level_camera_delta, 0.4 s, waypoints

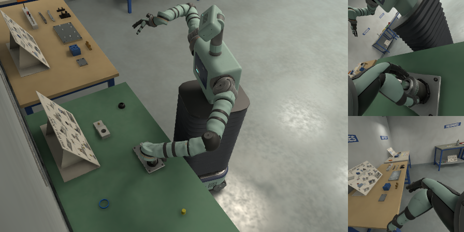R -157 1087 1696, -72 62 -32, -31 13 94, 81, tips 13 -10 103, 18 89 104, 3 90 105. L -9 1349 928, 1 100 -1, -6 -1 -100, 50, tips 12 -8 105, 20 -70 106, 5 -70 106. Base. Camera 2235, 6 74 67, 100 -8 0

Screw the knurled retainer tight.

R500500500 L500500500500403501491t500495500i500505500m500505500 B500500500
